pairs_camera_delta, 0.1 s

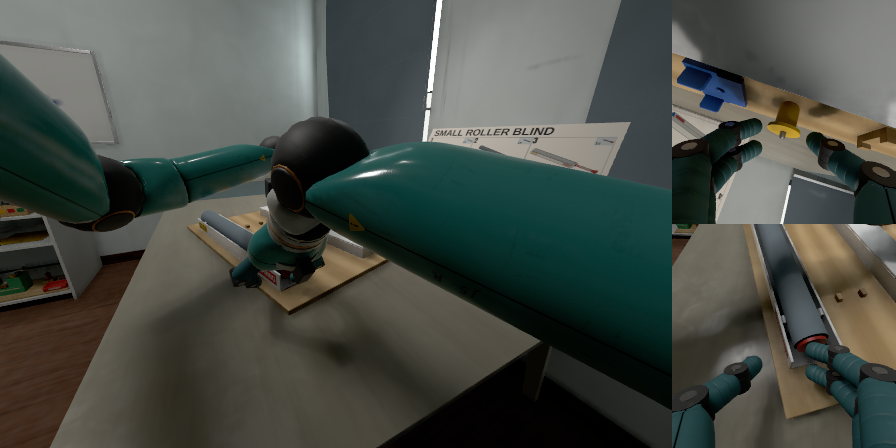R -89 74 373, -34 48 81, 85 -21 48, 40, tips 0 -29 146, 12 28 146, -12 28 146. L 5 -36 688, 56 48 67, -77 2 63, 41, tips 0 30 145, 12 -28 147, -12 -28 147. Base. Head 46 19. Camera 235, 0 -95 -32

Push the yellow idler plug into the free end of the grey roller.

R: position x=+0 y=+0 z=+0 grip=-1 thumb thumb_x=+0 thumb_y=+0 thumb_z=+0 index index_x=+0 index_y=+0 index_z=+0 middle middle_x=+0 middle_y=+0 middle_z=+0 | L: position x=+0 y=+2 z=+1 rotation rx=+0.1 ry=+0.0 rz=+0.1 grip=-1 thumb thumb_x=+0 thumb_y=+0 thumb_z=+0 index index_x=+0 index_y=+0 index_z=+0 middle middle_x=+0 middle_y=+0 middle_z=+0 | base forward=+0 left=+0 turn_left=+0.0
